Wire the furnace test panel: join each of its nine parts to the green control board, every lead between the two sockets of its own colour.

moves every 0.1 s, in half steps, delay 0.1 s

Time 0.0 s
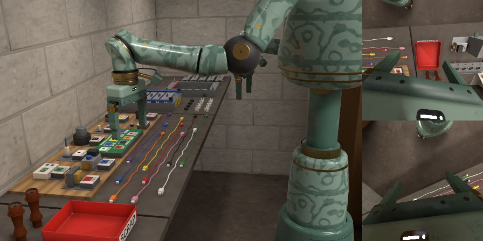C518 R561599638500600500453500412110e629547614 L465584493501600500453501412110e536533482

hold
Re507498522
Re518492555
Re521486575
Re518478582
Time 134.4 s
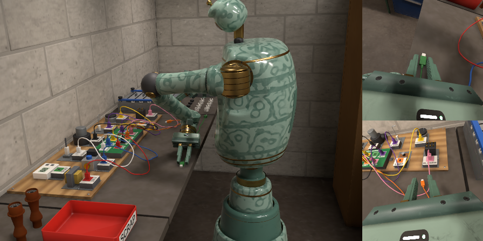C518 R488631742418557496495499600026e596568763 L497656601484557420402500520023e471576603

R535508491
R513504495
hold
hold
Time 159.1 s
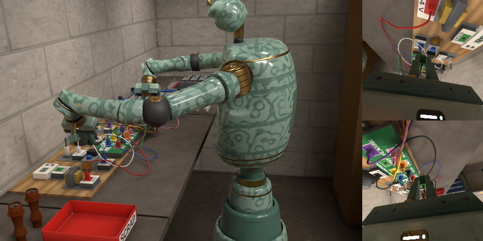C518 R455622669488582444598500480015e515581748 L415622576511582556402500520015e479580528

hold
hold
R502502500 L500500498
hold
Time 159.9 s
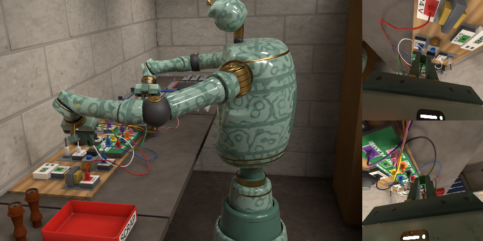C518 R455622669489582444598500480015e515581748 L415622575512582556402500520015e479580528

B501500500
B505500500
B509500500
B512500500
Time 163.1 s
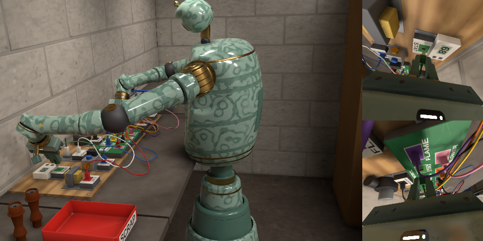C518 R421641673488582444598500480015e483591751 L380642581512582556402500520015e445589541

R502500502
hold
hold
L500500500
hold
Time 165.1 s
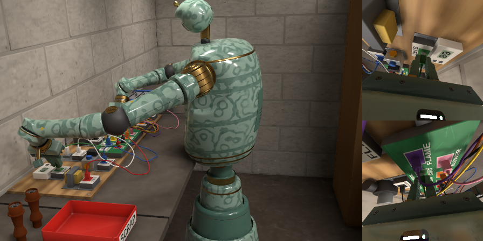C518 R421644672488582443598500480015e483593750 L381645583511582556402500520015e445591541

R500506498 L500506500
R500512498 L500512500
R502520498 L500518500
R502528498 L500528502
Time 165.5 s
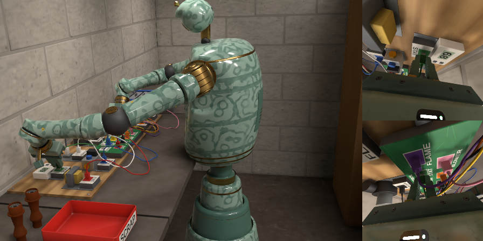C518 R421645672488581443598500480015e483594750 L381646582511582556402500519015e445591542

R502536498502500498500 L500534502
R500534498 L500530502
R502526498 L500526502
R500512498 L500512502
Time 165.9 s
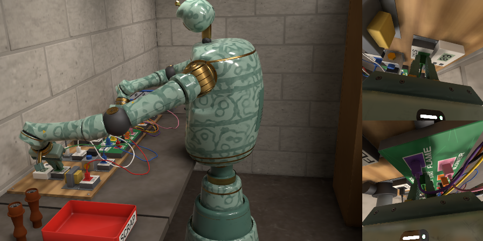C518 R421647672487581442598501480015e484595749 L381648582510581558402499519015e445592543

R499498496 L500498502
R500494498 L500494502
hold
hold
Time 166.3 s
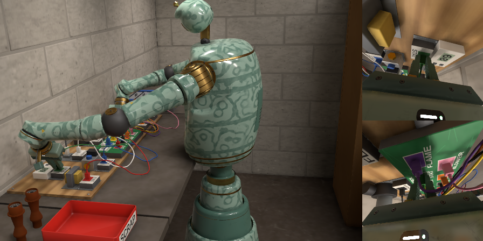C518 R421647672489582444598499480015e483594750 L381648583512582556402501520015e445592542

R502494498
hold
hold
R502498498498500500510 L500498502502500502510
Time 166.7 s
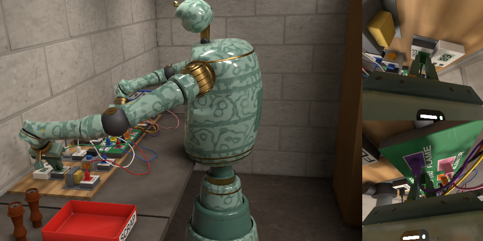C518 R421647672489582444598500480015e483594749 L381648583512582556402501520015e445591542

R502502498498500500508 L500500502502500502508
L502502500
R500498500 L501498496
R501484504 L500478492
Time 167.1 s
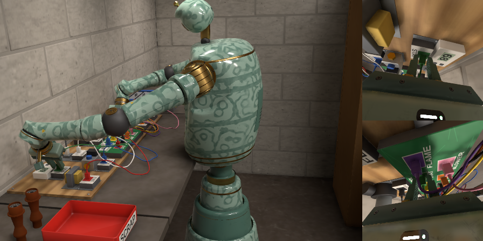C518 R421647672489582444598500480023e483595749 L381648583511582556402500520023e445592542

R502464510 L499452486
R506434517 L500418482e500458478
R507410523 L505392483e502446471
R504394520 L522396510
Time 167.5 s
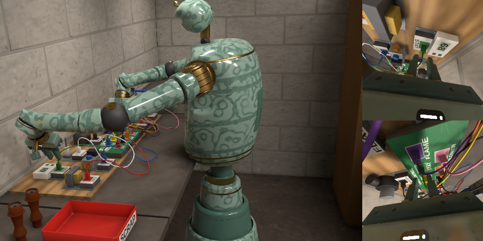C518 R422633675489582444598500480023e484587753 L381631579511582556402500520023e446583537

R502390510 L544416544
R505404505 L558450576
R510428510e504456511 L569482596
R520446518 L573498606
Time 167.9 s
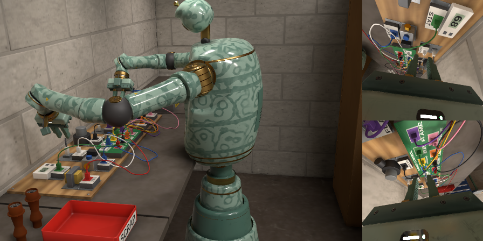C518 R423615677489582444598500480023e484579755 L390619591511582556402500520023e449580531

R530456527 L573500610
R543464538 L573500610
R555470548 L573500608502500500500
R563476557498500500500 L573500608e481504526
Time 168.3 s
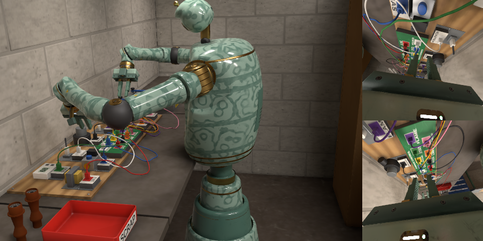C518 R432605686488582444598500480023e493572763 L408619617511582556402500519023e449583532

R568482564 L573500608
R573490569 L571500606
R578494570 L570500602
R580498571 L563506591
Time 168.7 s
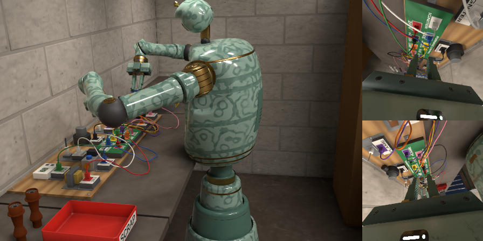C518 R447602701488581443598500480023e514571772 L423619640511582556402500519023e443583543

R576500570 L553518581
R558500554 L537544562
R537500533 L523564542502500500500
R520502516 L510570527
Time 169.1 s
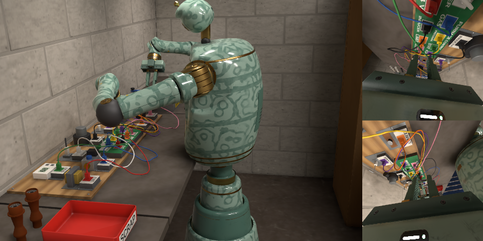C518 R460602713488581443598500480023e532569775 L432628655511582556402500519023e440590553

R510500508 L504564518
L502546510
L503530505
R500500500
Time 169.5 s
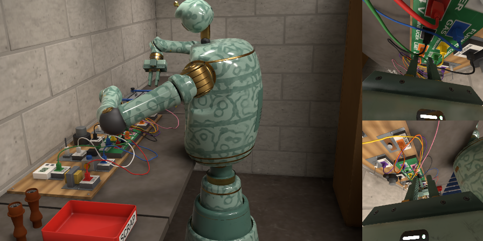C518 R461602714489582443598500480023e533569775 L433639657512582556402501519023e441596556

hold
hold
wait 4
L498502498
hold
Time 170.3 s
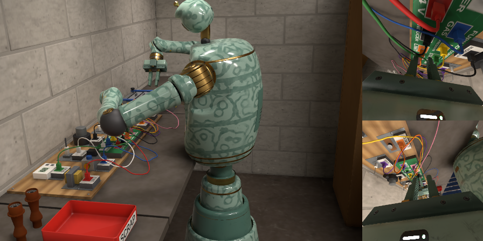C518 R461602714489582443598500480023e533569775 L433639657511582556402500519023e441596556

hold
hold
L502486498500502502500
L502474498
L503472505
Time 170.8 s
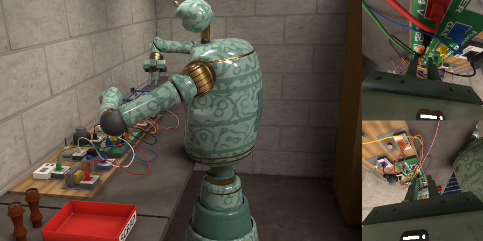C518 R461602714489582443598500480023e533569775 L433638657511582556402500520023e441595555

L505474513
L506484519
L506498521
L506514517
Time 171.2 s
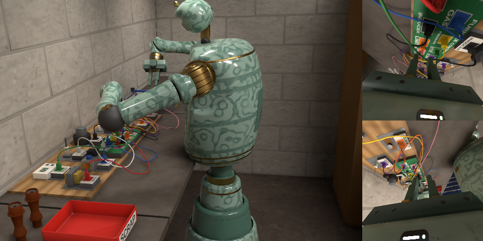C518 R461602714489582443598500480023e533569775 L433634659511582556402500520023e439593558

L502528512
L501538506
L500542502
L500540500
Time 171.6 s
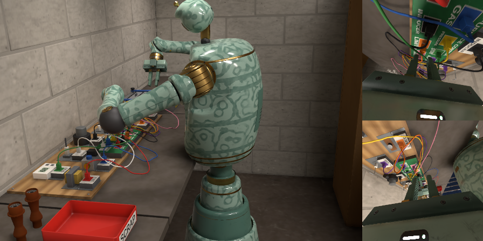C518 R461602714489582443598500480023e533569775 L434640662511582556402500520023e441598560

L500532498
L502522498
L502518498
hold
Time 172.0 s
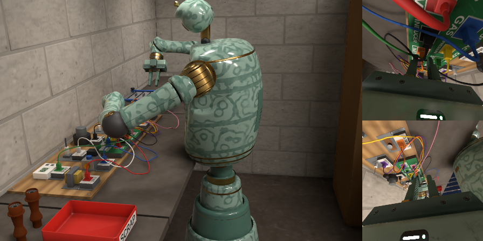C518 R461602714489582443598500480023e533569775 L434646662511582557402499520023e442601560

hold
hold
hold
hold
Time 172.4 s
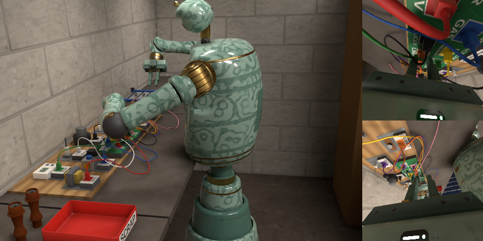C518 R461602714489582443598500480023e533569775 L434647662511582556402499520023e442601560

L502500500
hold
hold
L502486498
L501470496
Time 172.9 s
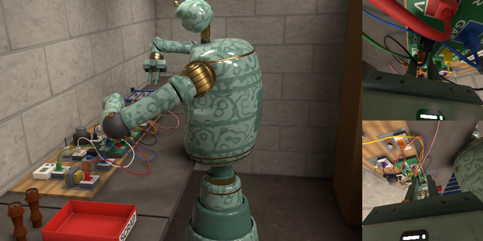C518 R461602714489582443598500480023e533569775 L434646662511582556402500520023e442600560

L501452494
L501438494
L499434496
L500438498
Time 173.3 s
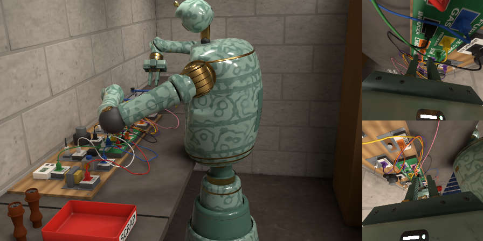C518 R461602714489582443598500480023e533569775 L434634661511582556402499520023e439593559

L502454498
L502474500
L500490500
L500496500
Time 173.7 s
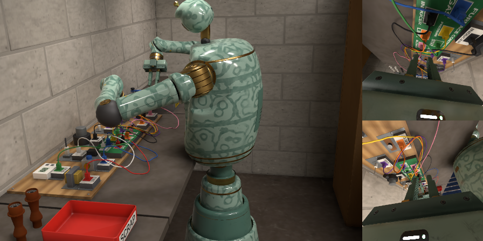C518 R461602714489582443598500480023e533569775 L434627661511582556402499520023e438589559

hold
hold
hold
L505510515
L508522529500500498500
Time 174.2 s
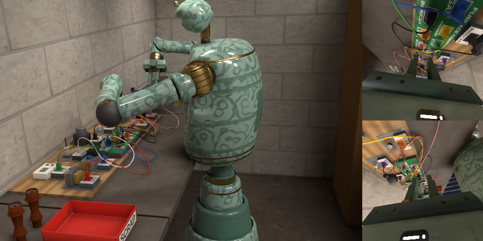C518 R461602714489582443598500480023e533569775 L434628662511582556402500520023e438590560

L508530529
L504532522
L502536512
L500538502
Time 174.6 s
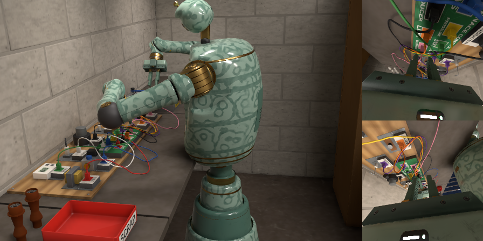C518 R461602714489582443598500480023e533569775 L435635667512582556402501520023e438594565

L502540500
L500538498
L499532496
L501524494
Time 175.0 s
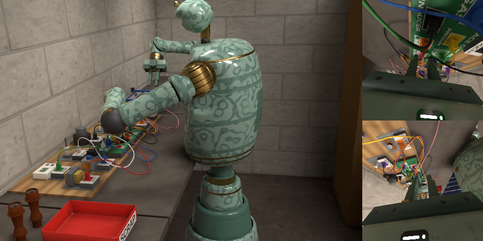C518 R461602714489582443598500480023e533569775 L435643667512582556402500520023e440599565

L500518488
L496514482
L496510480
L496506482
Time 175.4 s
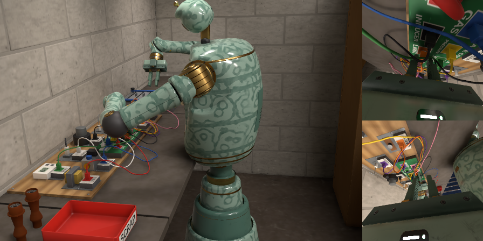C518 R461602714489582443598500480023e533569775 L434646663512582556402500520023e441601562

hold
hold
hold
hold
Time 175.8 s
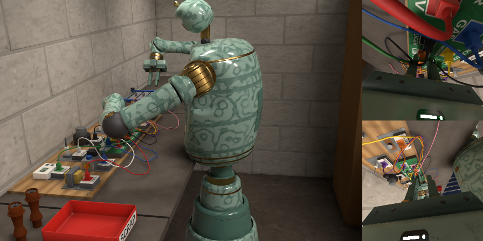C518 R461602714489582443598500480023e533569775 L434647662512582556402500520023e442601561

hold
hold
L502500498500500500477
hold
hold
L500500500
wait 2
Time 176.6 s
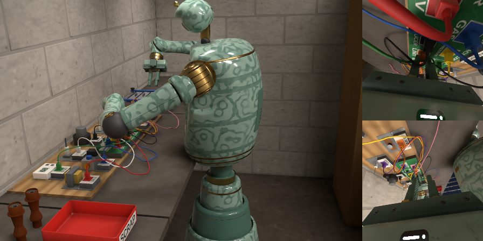C518 R461602714489582443598500480023e533569775 L434647662512582556402500520015e442601561

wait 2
L500508500
L500516500
L500526500
L500530500
L500532500
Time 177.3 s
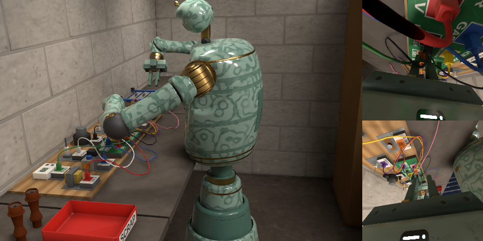C518 R462602714489582443598500480023e533569775 L434647662512581557402500520015e442601560

hold
hold
L500530500
L500516500
L500502500
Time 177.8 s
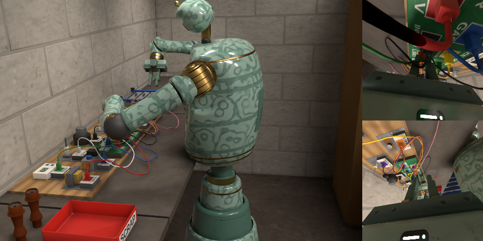C518 R462602714489582443598500480023e533569775 L434647662512581558402500520015e442602560

L500498500
hold
hold
hold
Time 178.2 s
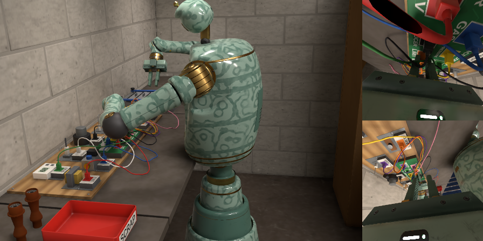C518 R461602714489582443598500480023e533569775 L434647662512582556402501520015e442601561

hold
hold
L500496500
L500494500
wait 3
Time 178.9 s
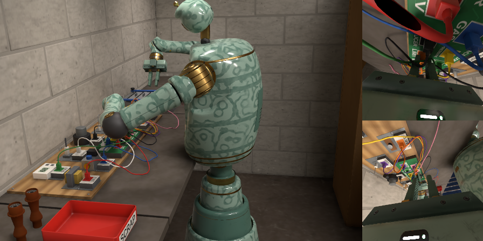C518 R461602714489582443598500480023e533569775 L434647662512582556402501520015e442601561

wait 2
L500496500502500502510
L500498498502500502508
L501504496
hold
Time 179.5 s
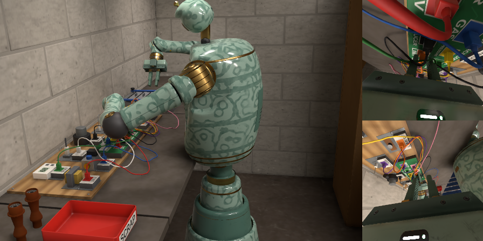C518 R461602714489582443598500480023e533569775 L434647662511582556402500520023e442601561

L502496500
L502488498
L499480496
L499472494
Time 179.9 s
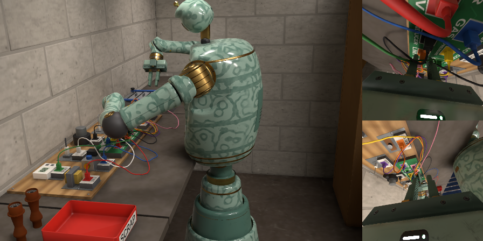C518 R461602714489582443598500480023e533569775 L434645662511582556402500520023e441600560

L501460494
L500452492
L498444490
L498438490
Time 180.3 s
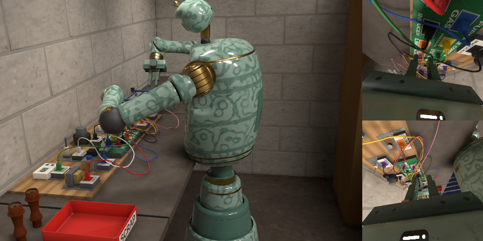C518 R461602714489582443598500480023e533569775 L433635660511582556402500520023e440594558

L500438492
L500444492
L498454492
L501466494500500498500
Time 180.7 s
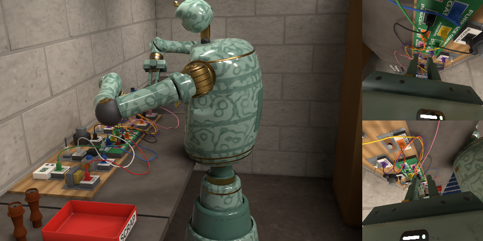C518 R461602714489582443598500480023e533569775 L433622658511582556402500520023e438586557

L502480498
hold
hold
hold
L500484490
